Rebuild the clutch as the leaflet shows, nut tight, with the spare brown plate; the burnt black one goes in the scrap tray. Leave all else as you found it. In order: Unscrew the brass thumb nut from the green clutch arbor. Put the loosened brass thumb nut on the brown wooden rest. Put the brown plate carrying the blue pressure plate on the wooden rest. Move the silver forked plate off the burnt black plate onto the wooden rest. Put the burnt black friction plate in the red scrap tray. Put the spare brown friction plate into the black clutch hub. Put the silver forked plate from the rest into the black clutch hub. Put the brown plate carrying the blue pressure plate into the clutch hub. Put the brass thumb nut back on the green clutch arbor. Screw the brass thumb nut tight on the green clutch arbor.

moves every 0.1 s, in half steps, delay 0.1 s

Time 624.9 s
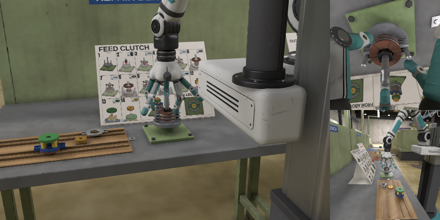C518 R500576504500600500439500579069t500458647i612464630m525535647r475535647l388464630e539434455

R459414494500510500500
R425428494500514500500i502499498
R398454491500518500500
R383478492500520500500
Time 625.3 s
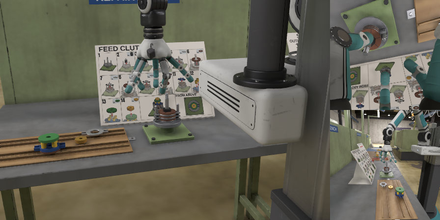C518 R488560503500600500445500584069t500458647i612464630m525535647r475535647l388463629e541429448

R377496489500520500500
R377510489499520502500
R383530490499522502500
R392552491499522502500
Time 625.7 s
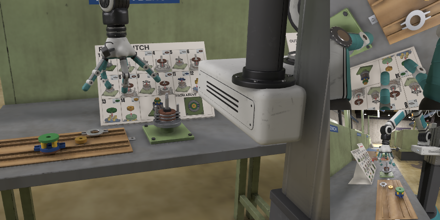C518 R461560501501600500459501591069t500458647i613463629m525535647r475535647l388463629e528437449

R411574492501518503500
R438596494501516503500
R465596495501512503500
R488578497501506503500
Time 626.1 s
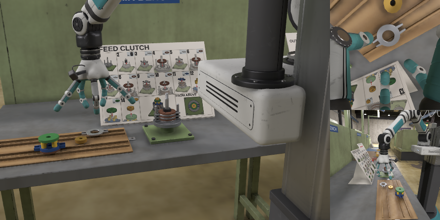C518 R444575499501600500471501596069t500458647i613463629m525535647r475535647l388463629e513455452

R501552498501502503500
R503532499
R503516499
hold
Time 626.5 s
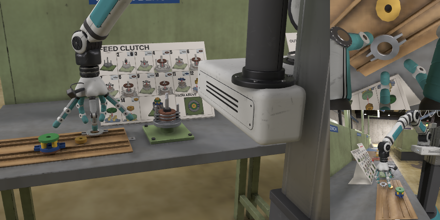C518 R442589499501600500474500597069t500458647i613463629m525535647r475535647l388463629e509463454

hold
hold
R503514499
R503528499500502500500
R503532497
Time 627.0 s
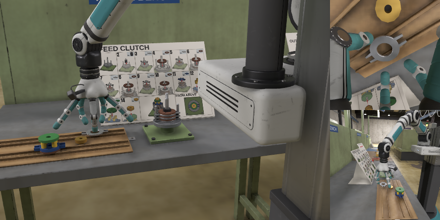C518 R442589499500600500474500597069t500458647i613463629m525535647r475535647l388463629e509465455

R503524499
R503512499
hold
hold
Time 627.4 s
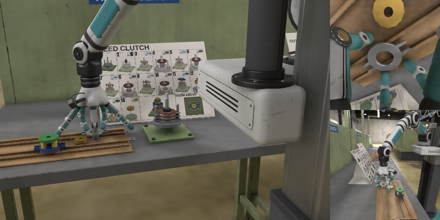C518 R442596499500600500475500597069t500458647i613463629m525534647r475535647l388463629e508468455

Rt500504500m497497500r502497500
Rt500508500m495494500r504494500
Rt500510500m493491500r506492500
Rt500506500m497495500r503495500
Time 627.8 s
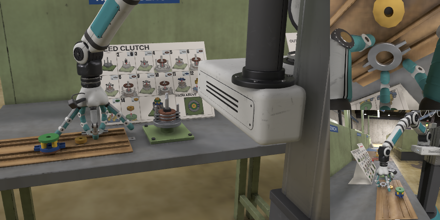C518 R442596499500600500475500597060t500464647i613463629m523531647r478531647l388463629e508468455

Rt500501500m497495500r503495500
Rt500503499m499498499r501498499
Rt500506497i498501502m497496498r503496498l502501502
Rt500510496i495502505m495494497r504495497l505502505
Rt500510496i493502506m495493497r505494497l506502505
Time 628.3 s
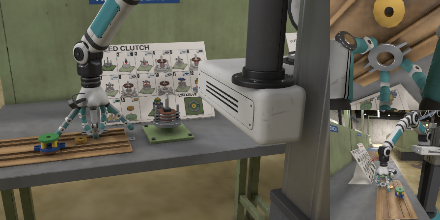C518 R442596499500600500475500597051t500468646i612463630m520528646r480527647l389464630e508468455

Rt500509497i493502506l506502505
R503488499i494502505l506502505
R503468499i494502505l506502505
R504440500l506502504
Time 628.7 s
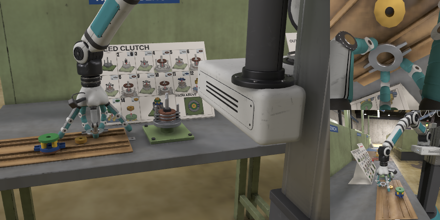C518 R442595499500600500475500597050t500468646i604466637m520528646r481527646l396466636e508468455

R511414500l506502504
R525402502i498501501l505502503
R540402503500498500500l506502503
R555410503
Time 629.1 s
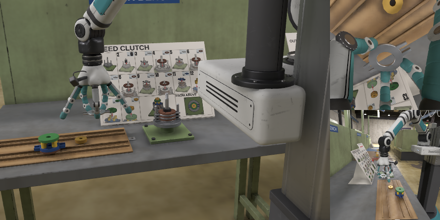C518 R444580499500600500475500597050t500468646i600467640m520528646r481527646l402468641e513456453

R572422503i496501502r504493498l505501503
R585436504i495502503l505501502
R594450508i494502503
R600462508
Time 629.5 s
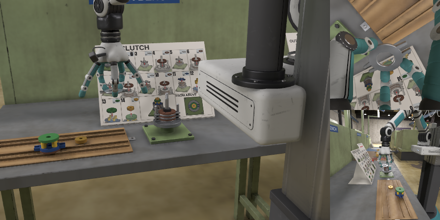C518 R461561501500600500474500597050t500468646i596469642m520528646r480527647l410470645e525440449

R603474507i496501502
R605484506i496501502
R607492507
R601502506
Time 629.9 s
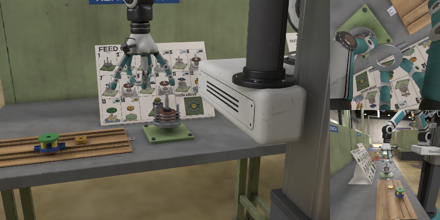C518 R484557503500600500474500597050t500468646i591471645m520528646r480527647l411471645e538430447

R588516505501498498500
R561532503
R530546501
R511552500
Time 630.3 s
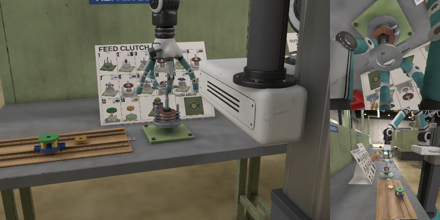C518 R500562504500600500473500596050t500468646i589471645m520528646r480527647l411471645e545427447

R505546498500500500500
R503532497
R503520499
R503510499
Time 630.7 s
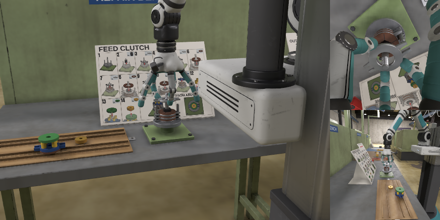C518 R500572504500600500473500596050t500468646i589471645m520528646r480527647l411471645e542431452

hold
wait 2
R501504496500502500500
R500510494
R501512496
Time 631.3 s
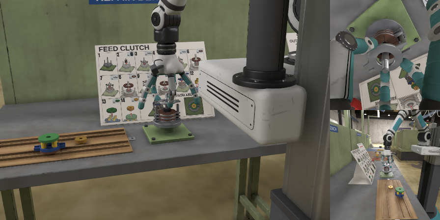C518 R500573504500600500473500596050t500468646i589471645m520528646r480527647l411471645e541432453

R503510499
R503504499
hold
hold
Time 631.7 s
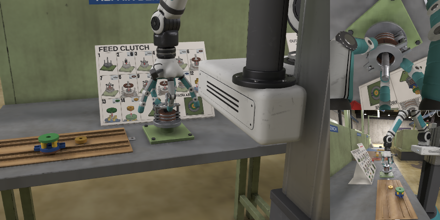C518 R500576504500600500474500596050t500468646i589471645m520528646r480527647l411471645e540433454

R503506499
R503514499
R503516499
R503514499
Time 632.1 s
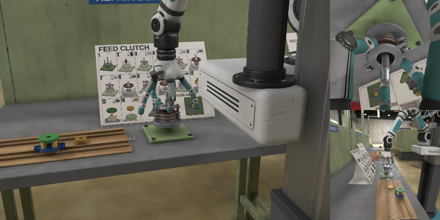C518 R500577503500600500474500596050t500468646i589471645m520528646r480527647l411471645e539434455

R503508499
hold
hold
hold
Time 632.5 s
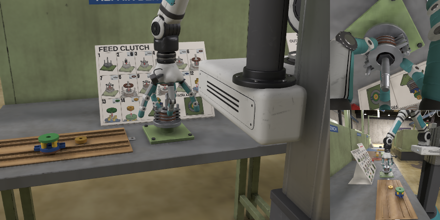C518 R500579504500600500474500596050t500468646i589471645m520527646r480527647l411471645e539435456

Rt500504498m498497499r503497498
Rt500501500m500499500r500499500
Rt500499500m500501500r500501500
Rm500501500r499501500
R501500496t500499500m501501500
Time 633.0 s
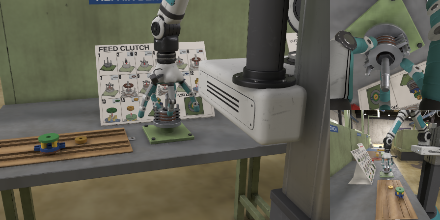C518 R500579504500600500474500596053t500466647i589471645m521529646r479528647l411471645e539435456

Rt500499500i502500499m501501500r499501500l498500499
Rt500494500i503499499m503504500r497504500l497499499
R503498499t500492500i512496493m505506500r495507500l487496493
Ri514495491m504505500r496505500l484495490
Ri515495489m502502500r498503500l485495490
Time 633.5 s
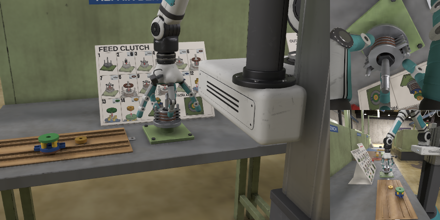C518 R500580503500600500474500596063t500461647i594469643m523532646r477532647l406469643e539435456

Ri512496491l489497492
Ri508497493l493498494
R503488499i504499496r501500500
R503472499i501500499l498499498
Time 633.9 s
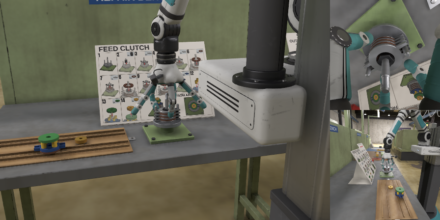C518 R500579503500600500474500596070t500458647i611464631m525535647r475535647l390464631e539435456

R491460494l498499498
R472458484i502499498
R442466472i504499496
R412480460
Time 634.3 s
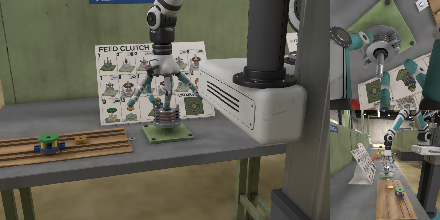C518 R496572501500600500474500596069t500458647i609464632m525535647r475535647l387463629e540432452

R396490452
R391496450i503499497
R393498450
R393498450
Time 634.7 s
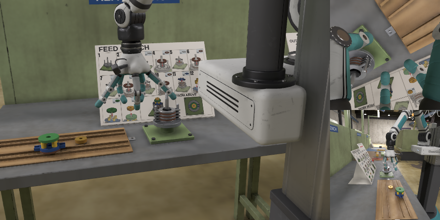C518 R475570493501600500474500596069t500458647i610465632m525535647r475535647l387463629e531434447

R391498450
R391498450
R393498450
R393498450
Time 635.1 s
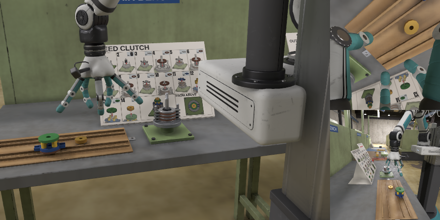C518 R448570481501600500474500597069t500458647i610465632m525535647r475535647l387463629e519442443

R393502450
R393512450
R409526457
R435542468
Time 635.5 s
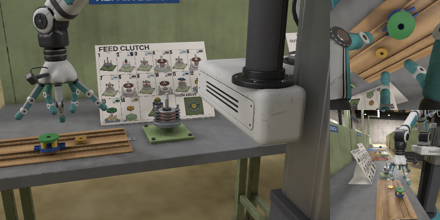C518 R424572470501600500474500596069t500458647i610465632m525535647r475535647l387463629e507454438

R463546481
R486536492
R499518497
R503504499
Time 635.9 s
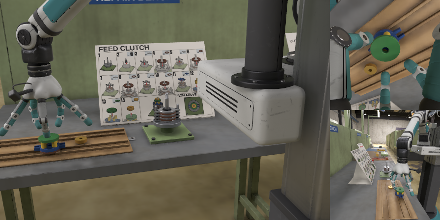C518 R417581467501600500474500596069t500458647i610465632m525535647r475535647l387463629e500465437

hold
hold
R503516499
R503534499
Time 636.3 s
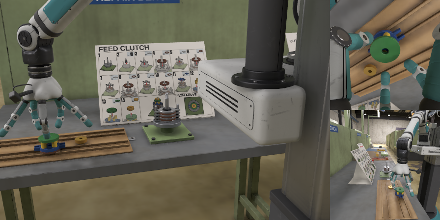C518 R417582467500600500474500596069t500458647i610465632m525535647r475535647l387463629e499466437

R503548499
R503552499
R503546497
R503532499
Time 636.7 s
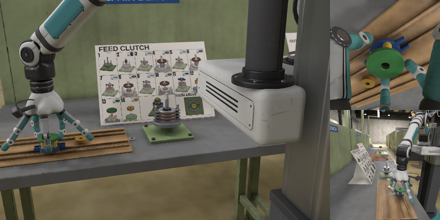C518 R417593467501600500474500596069t500458647i610465632m525535647r475535647l387463629e497472438

R503514499
hold
hold
Rt500502500m499499500r501498500
Rt500506500m497496500r503495500
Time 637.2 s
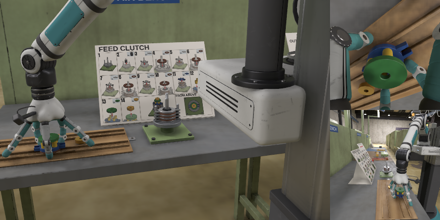C518 R417596467500600500474500596069t500458647i610465632m525535646r475535647l387463629e496475438

R503498499t500509500m495493500r505493500
Rt500505500m494492500r506491500
Rt500505500m497496500r503495500
Rt500500499m497496500r503496500
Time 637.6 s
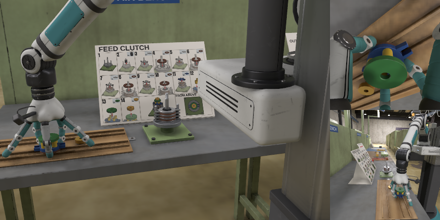C518 R417596467500600500474500596053t500465647i610465632m521528647r480528647l387463629e496475438

Rt500512495i501499498m494493496r506492496l502501502
Rt500523490i499500501m489485492r511484492l505502505
Rt500531484i496501503m484479487r516478486l506502505
Rt500529484i495502504m485479488r515479487l506502505
R501494498i494502504l506502505
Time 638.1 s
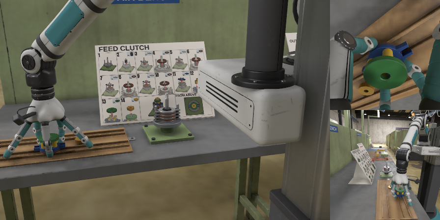C518 R417596467500600500474500596049t500467646i607465634m519527646r481526646l391465633e496475438

R503476499t500528485i494502505l506502505
R503452499i494502504r515478487l506502504
R510420502i494502504l506502504
R521398506i496501502l506502504
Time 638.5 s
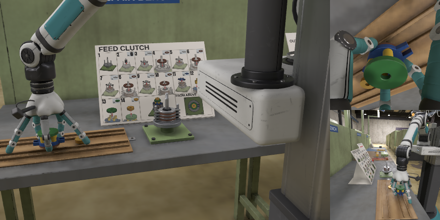C518 R417592467500600500474500596049t500468646i600467640m519527646r482526646l398467639e497472438

R537392515i496501502m485478487l506502504
R555400524i496501502
R572416531i496502502
R581430535
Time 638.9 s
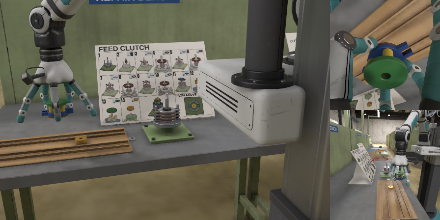C518 R426569471500600500474500596049t500468646i594469643m519527646r482526646l406469643e506454438

R590446538i496501502
R598458541
R601470543
R601476543
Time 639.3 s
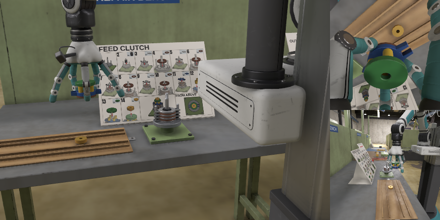C518 R446559480500600500474500596049t500468646i590471645m520527646r481526646l406470644e519440439

R603484544
R603490544500502500500
R603494544
R604494542
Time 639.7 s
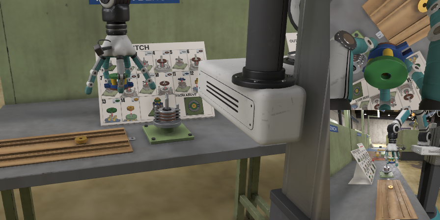C518 R465557488499600500474500597049t500468646i590471645m520527646r481526646l406470644e532431442

R604494542
R603498544
R598506541
R585516536
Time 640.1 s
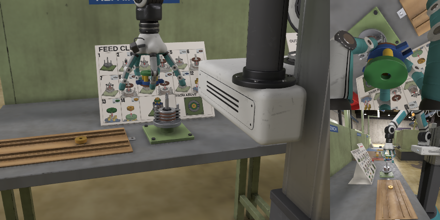C518 R488557498499600500474500597049t500468646i590471645m520527646r481526646l406470644e542426444

R556522522
R527522509
R508512501501500498500
hold
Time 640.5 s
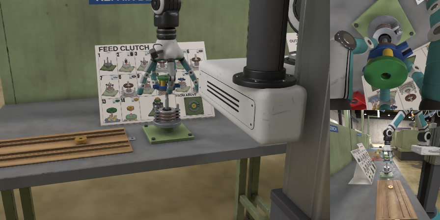C518 R500562504500600500474500597049t500468646i590471645m520527646r481526646l406470644e546427448

Rt500527486r516479487
hold
R503498499
R503508499500502500500
R503518497
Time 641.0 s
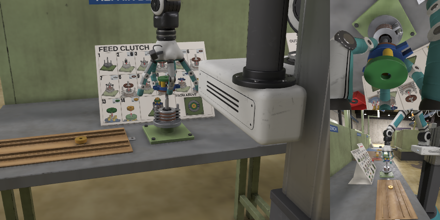C518 R500563504500600500474500597049t500468646i590471645m520527646r481526646l406470644e545427448

R503526497500502500500
R501532496
R501534496
R501534498
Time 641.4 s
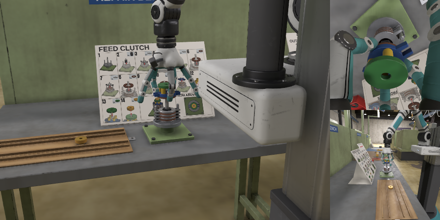C518 R500568504500600500476501597049t500468646i590471645m520527646r481526646l406470644e543430451

R503528499
R503522499
R503516499
R501512498
